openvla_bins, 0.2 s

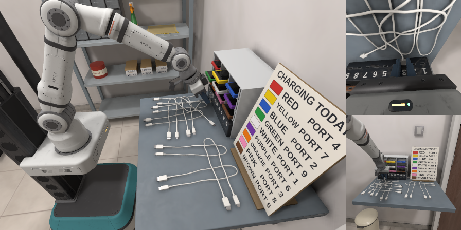R 146 -69 780, 55 60 59, -11 -65 75, 15. Camera 508, -5 -75 -66

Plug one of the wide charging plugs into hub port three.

132 127 128 128 128 128 0
